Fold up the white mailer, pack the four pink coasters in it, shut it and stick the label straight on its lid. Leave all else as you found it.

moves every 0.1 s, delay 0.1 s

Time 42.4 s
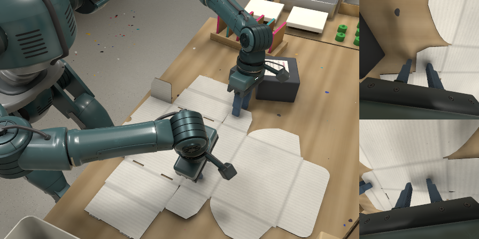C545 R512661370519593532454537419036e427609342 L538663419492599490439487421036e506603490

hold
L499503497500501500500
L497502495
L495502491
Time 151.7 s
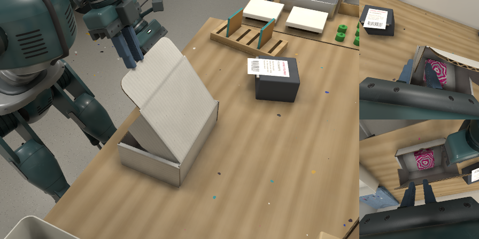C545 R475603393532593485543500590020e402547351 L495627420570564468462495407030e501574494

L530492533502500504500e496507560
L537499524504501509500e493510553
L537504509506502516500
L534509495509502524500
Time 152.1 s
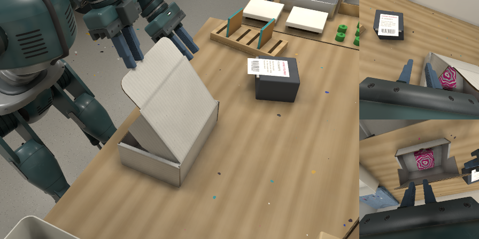C545 R476603393532593485543500590020e402547351 L508625432562572470461495408030e499577516

L531512486510503528500
L530512482510504529500
L529511483510503529500
L526509485509503527500
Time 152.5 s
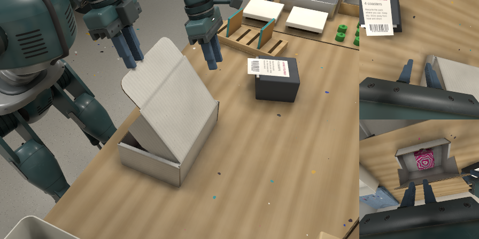C545 R476603393532593485543500590020e402547351 L521629426525595480460491409030e501580513

L524508485509503524500
L520508484508502521500
L515507482506502518500
L508508477505501514500
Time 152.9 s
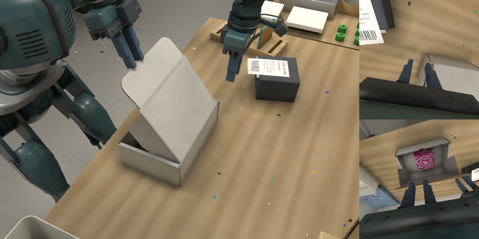C545 R476603393532593485543500590020e402547351 L530633419487599492460488409030e505585493

L494511465503500509500e491509448
L482514455502500504500e486507453
L476516449e483508452
L474517450e481511457
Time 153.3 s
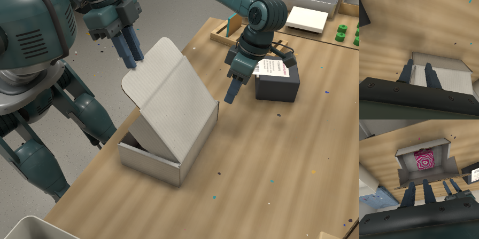C545 R476603393532593485543500590020e402547351 L526638402475597497460486409030e501589470

L475519456499500499500e482511464
L479520469
L486521486
L492519499
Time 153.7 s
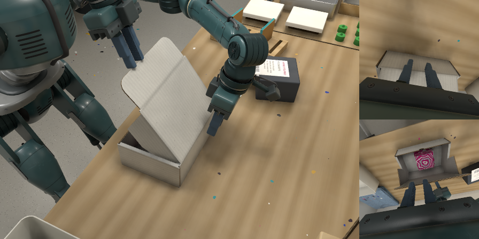C545 R475603394532593485543500590020e402547351 L515646386475597496460486409030e494594454

L497511502
hold
hold
R497509502498500496500e494495502 L499499503500500500520
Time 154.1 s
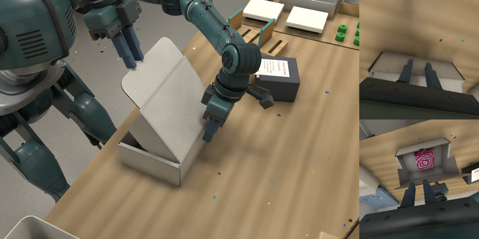C545 R476603393532593485543500590020e402547351 L514650386475597496460486409030e495596456

R494515504495500491500 L497499505
R493519505494500489500
R494522504495500489500 L497501501
R498525502496500490500
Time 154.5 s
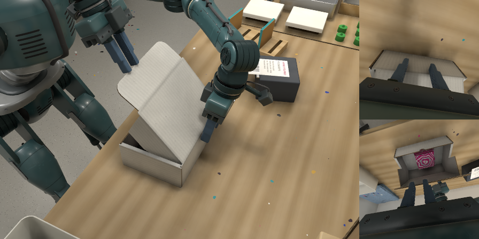C545 R472608395544587478543500590020e399544352 L514650387477597496460486409050e496595458

R501527500496500491500 L497502501
R504526499496500491500
R505523499496499492500 L497498501
R506521498497499495500 L498485500
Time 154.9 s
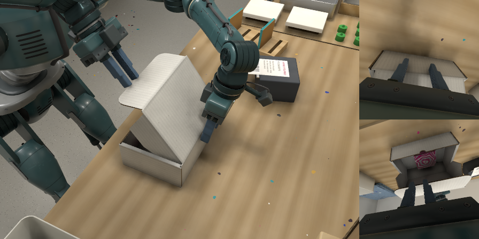C545 R472618396556579473543500590020e400543355 L514650387476597496460486410050e497595458

R507518497499500498500e512503504 L499472500
R506513497500500500500e509503502 L493468504
R505508497501500502500e506504499 L486472508
R505506498 L482475511
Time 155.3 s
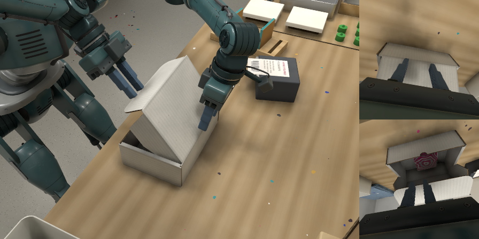C545 R474625395558577473543500590020e405544357 L511639388476597496460486409050e496590459

R504505498 L480479511500500501500
R504507498501500501500 L484490508e504491513
R503511498501500502500 L490501505e502495509
R503515498502500503500 L492507503
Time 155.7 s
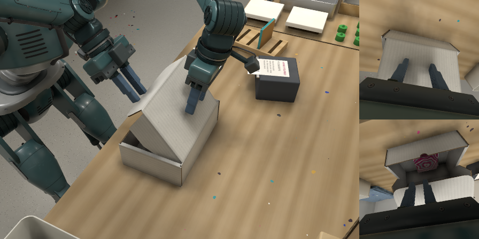C545 R476628394556579474543500590020e407545356 L504632392476597496460486409050e499585467

R503517499502500504500 L493508503
R503516499502500505500 L493509503500500499500
R503514499502500505500 L494509502499500498500
R502509499 L496506501
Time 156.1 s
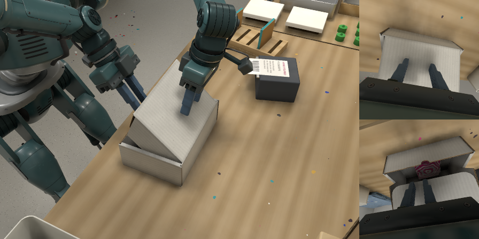C545 R477634394551583476543500590020e410549355 L502634393478597496459487410050e500584469

hold
R501501499 L499503500500500500500
hold
L499504500500499500500
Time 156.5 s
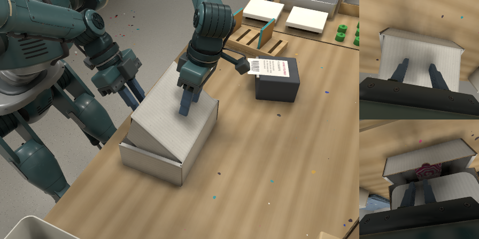C545 R477636393549584477543500590020e412551354 L501634394479598495459487410050e500584470

R500504499500499501500 L497506501499498499500
R498508500501498502500 L496508501498498496500
R496510501502499503500 L495510502497499495500
R495511502502500503500e504502500 L495511502497499494500
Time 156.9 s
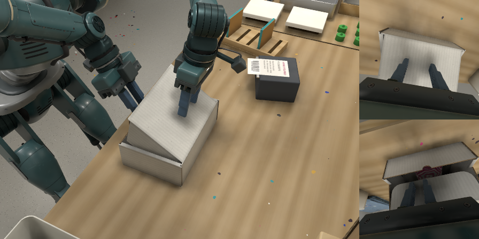C545 R476639394548585479541500591020e412552354 L501636394484598492460487409051e501584472

R496510502 L496510501497499494500
R494507501 L496510501497500494500
R485500499 L496511501497500494500
R476490496 L497512501497500494500
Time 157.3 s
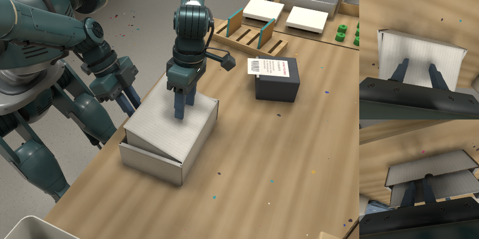C545 R473642394546587480541500591020e414552354 L499639395494599488459487410050e502583476

R471480485 L497512500497500496500
R471474474499499500500e449492477 L498512500498500498500
R476473468499497501500e443498474 L499513500
R483474468499493503500e444507472 L500512499
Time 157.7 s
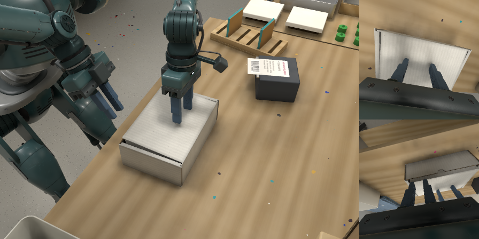C545 R461633386546586480540500592020e399549347 L498643395501599485458486410051e502583478

R492480471499486505500e456516474 L500511499
R501487475498480506500e470520478 L500510499
R506491477498477507500e480520483
R508492477498475507500 L500509499
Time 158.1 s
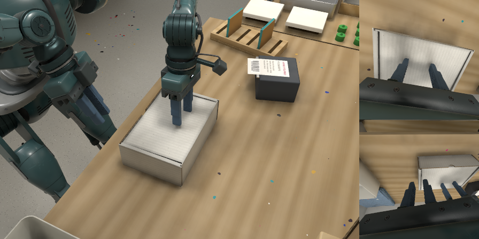C545 R458625374544589489518504598020e379555335 L498644395501599485458486410050e502584478

R508492477497475507500 L500503499
R507492478497475507500 L500494499
R506491479498474507500 L500482500
R505491478498475507500 L501472503e497485506
